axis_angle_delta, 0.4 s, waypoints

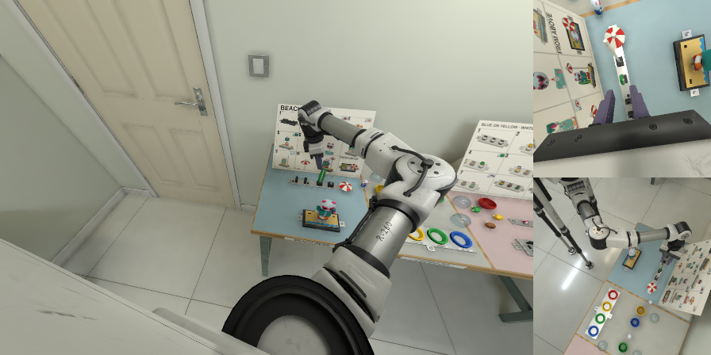R 830 -5 929, 4 -34 -94, -99 -15 1, 27. Base. Head 19 47. Camera 245 26 1424, 65 22 -73, 32 -95 0

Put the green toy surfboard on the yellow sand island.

position: 0.2 -1.6 -3.2; rotation: 0.92 0.39 -0.07 0.5; gripper: 2.0
base: 0.0 0.0 0.0
